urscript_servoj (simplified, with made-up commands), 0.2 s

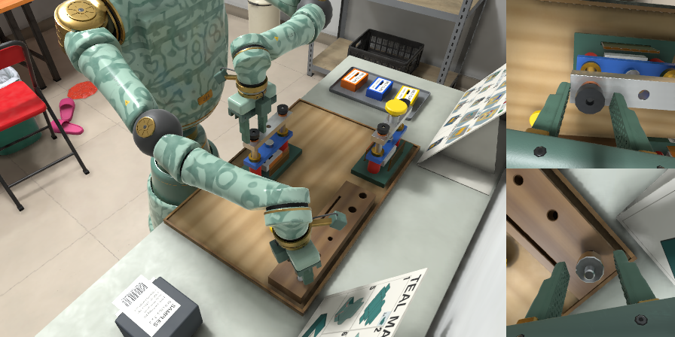R joints 74 19 -51 32 91 -98 -24, 654 -276 84, 9 15 -98, 86 -50 0, 50. L joints 85 0 -84 92 118 -118 -57, 387 -78 172, 1 0 -100, 15 99 0, 44. Torso joints 355. Base. Camera 870 -676 822, -45 54 -71, 79 61 -4
right: servoj([1.2968, 0.3229, -0.8970, 0.5587, 1.5837, -1.7067, -0.4131])
right: rq_move(140)
left: servoj([1.4756, -0.0072, -1.4692, 1.6120, 2.0628, -2.0637, -0.9935])
left: rq_move(152)
set_torso([0.355])
set_base([0.000, 0.000, 0.0000])

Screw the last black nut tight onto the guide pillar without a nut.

right: servoj([1.2969, 0.3196, -0.8976, 0.5504, 1.5815, -1.7018, -0.4193])
left: servoj([1.5315, -0.0054, -1.5288, 1.6037, 2.0788, -1.9773, -0.5464])
set_torso([0.356])
